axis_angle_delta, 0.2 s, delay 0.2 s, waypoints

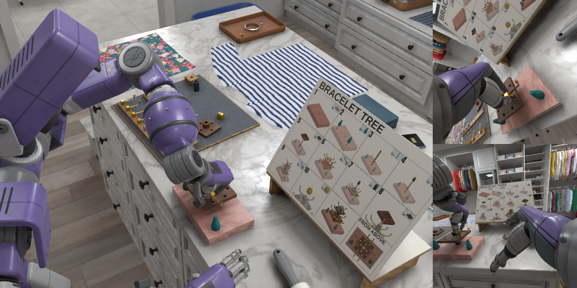R 474 -220 1041, 20 74 -64, 91 11 41, 96, tips 15 -12 123, 21 106 124, 4 106 125, -13 107 122. L 505 27 1016, -13 32 -94, -93 -38 0, 1, tips 15 -35 124, 16 -57 125, 7 -45 62, -10 -43 56. Base. Camera 388 -826 1904, 11 76 -64, 99 -15 0

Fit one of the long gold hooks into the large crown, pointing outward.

right position: 0.0 0.0 0.0; rotation: -0.95 0.12 0.29 0.3; thumb: 0.0 0.0 0.0; index: 0.0 0.0 0.0; middle: 0.0 0.0 0.0; ring: 0.0 0.0 0.0
left position: 0.1 0.2 -0.2; gripper: 0.0; thumb: 0.1 -1.1 -0.3; index: 0.2 1.0 -0.3; middle: 0.0 0.0 0.0; ring: 0.0 0.0 0.0
base: 0.0 0.0 0.0
